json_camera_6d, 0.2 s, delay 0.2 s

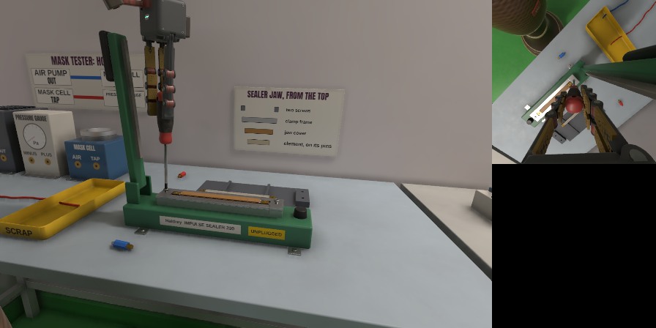R -160 -111 514, -9 95 32, -62 -30 73, 31. Base. Camera 296, 3 -96 -29
{"arm": {"position": [-0.160, -0.111, 0.514], "rotation": [-0.783, 0.132, -0.607, -0.616, -0.299, 0.729], "gripper": 0.031}, "base": [0.000, 0.000, 0.000]}

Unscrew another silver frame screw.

{"arm": {"position": [-0.156, -0.107, 0.511], "rotation": [0.052, 0.318, -0.947, -0.995, -0.066, -0.077], "gripper": 0.000}, "base": [0.000, 0.000, 0.000]}
